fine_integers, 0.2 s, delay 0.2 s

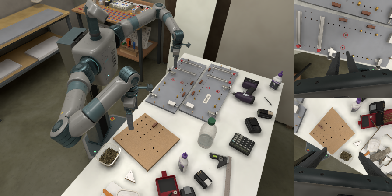R 425 -398 1165, 0 -1 -100, 18 -98 1, 122. L 504 345 970, 0 1 -100, 11 -99 0, 24. Base. Camera 696 -1010 1971, -22 67 -71, 96 29 -2
42463,-39788,116461,31239,2784,-11,12173,50419,34515,96959,-31316,-1726,-76,2400,0,0,0

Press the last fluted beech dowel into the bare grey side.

42456,-39811,116479,31249,2780,1,12173,47679,23123,96963,-31448,331,13,2400,-2,-1,1
